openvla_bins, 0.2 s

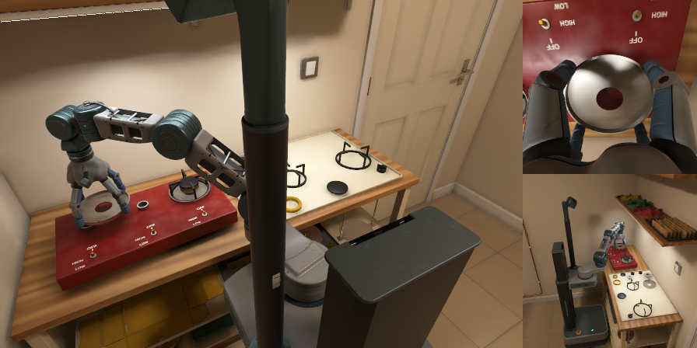R -475 86 920, 4 82 57, -94 -16 29, 149, tips 0 -85 159, 84 0 160, 0 84 160, -84 0 160. Base. Camera 711, -3 -82 -57

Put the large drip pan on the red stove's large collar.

107 143 124 128 128 128 214 128 128 128 128 128 128 128 128 128 128 128 128 128 128 128
